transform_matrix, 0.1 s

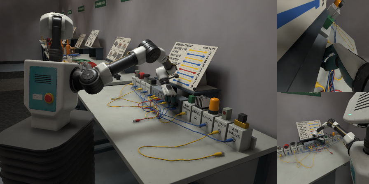R 443 -541 52, 1 -1 -100, -81 -59 -1, 9, tips 15 33 125, 24 56 125, 6 57 125, -10 43 56, -22 42 51. Base. Camera -838 -619 522, 93 21 -29, 23 -97 3
matrix: 0.592 -0.806 0.015 0.443 -0.806 -0.592 -0.010 -0.541 0.017 -0.006 -1.000 0.052; gripper: 0.009; thumb: 0.015 0.033 0.125; index: 0.024 0.056 0.125; middle: 0.006 0.057 0.125; ring: -0.010 0.043 0.056; little: -0.022 0.042 0.051
base: 0.000 0.000 0.000

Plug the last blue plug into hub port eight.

matrix: 0.591 -0.807 0.013 0.443 -0.807 -0.591 -0.009 -0.540 0.015 -0.005 -1.000 0.052; gripper: 0.000; thumb: 0.016 0.036 0.124; index: 0.023 0.054 0.125; middle: 0.006 0.056 0.124; little: -0.021 0.042 0.051
